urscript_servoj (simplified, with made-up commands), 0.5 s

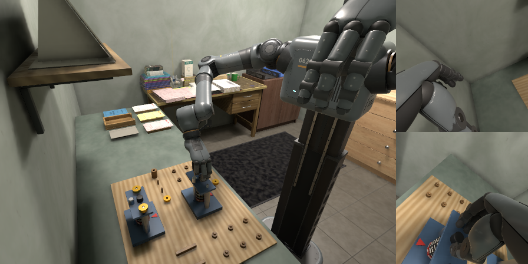R joints 32 71 -52 114 88 -44 -34, 493 -183 153, 0 1 -100, 31 95 1, 28, tips 17 25 124, 26 69 125, 6 69 125, -13 40 67. L joints 153 73 -131 112 106 -57 56, 579 180 586, 0 0 -100, -100 -1 0, 96, tips 17 13 122, 29 -106 123, 6 -107 125, -18 -107 121. Torso joints 828. Base. Camera 917 281 674, -57 -66 -48, -76 65 1
right: servoj([0.5524, 1.2354, -0.9158, 1.9984, 1.5434, -0.7678, -0.5949])
right: rq_move(181)
right: set_thumb([0.017, 0.025, 0.124])
right: set_index([0.026, 0.069, 0.125])
right: set_middle([0.006, 0.069, 0.125])
right: set_ring([-0.013, 0.040, 0.067])
left: servoj([2.6781, 1.2822, -2.2874, 1.9620, 1.8573, -0.9962, 0.9740])
left: rq_move(0)
left: set_thumb([0.017, 0.013, 0.122])
left: set_index([0.029, -0.106, 0.123])
left: set_middle([0.006, -0.107, 0.125])
left: set_ring([-0.018, -0.107, 0.121])
set_torso([0.828])
set_base([0.000, 0.000, 0.0000])

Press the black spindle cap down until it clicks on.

right: servoj([0.6091, 1.2207, -0.9334, 2.0090, 1.5284, -0.7880, -0.5343])
right: rq_move(180)
right: set_index([0.026, 0.070, 0.125])
right: set_ring([-0.013, 0.040, 0.066])
left: servoj([2.6770, 1.2819, -2.2878, 1.9620, 1.8565, -0.9949, 0.9743])
set_base([0.000, 0.000, 0.0001])
